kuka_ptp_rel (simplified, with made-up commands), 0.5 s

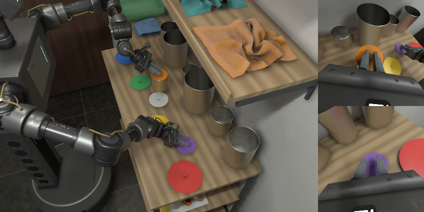R joints 78 24 -111 78 -24 -47 -50, 741 -199 45, 79 -5 -61, -6 -100 0, 29. L joints 91 30 -98 112 -52 -47 -40, 636 109 210, 76 -24 -61, -31 -95 0, 13. Torso joints 765. Camera 573 -903 1207, 4 62 -78, 100 -7 -1

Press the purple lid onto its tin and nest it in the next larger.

R: PTP_REL {A1 -0.08, A2 -0.08, A3 -0.03, A4 -0.24, A5 0.16, A6 0.11, A7 -0.11}
L: PTP_REL {A1 0.86, A2 -0.69, A3 1.61, A4 -20.40, A5 2.02, A6 6.29, A7 -5.63}
L: GRIP(0.0)
